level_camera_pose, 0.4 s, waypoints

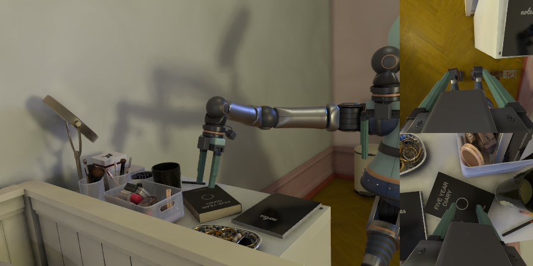R -15 367 1005, -24 96 -17, -60 0 80, 48. L 429 272 821, 0 100 0, -76 0 65, 80. Camera 440, -2 21 98, 100 9 0
R496592501476596483440500580048 L607568455500600500424500565080

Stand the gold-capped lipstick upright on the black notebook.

R484588537466586463427500568034
